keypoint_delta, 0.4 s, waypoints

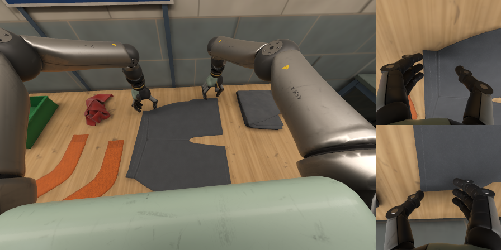R 151 567 594, 0 100 0, -100 0 -9, 59, tips 0 -40 145, 23 38 147, 0 38 147, -23 38 147. L -236 553 480, -1 100 0, 100 1 0, 67, tips 0 45 145, 23 -40 146, 0 -40 146, -23 -40 146. Base. Head -5 57. Camera 621, 0 84 54, 100 0 0

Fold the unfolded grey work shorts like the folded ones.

R500524501t500500500i500500500m500500500r500500500 L502540500493500501504499502t500498499i500501500m500501500r500501500 B500500500 E501500
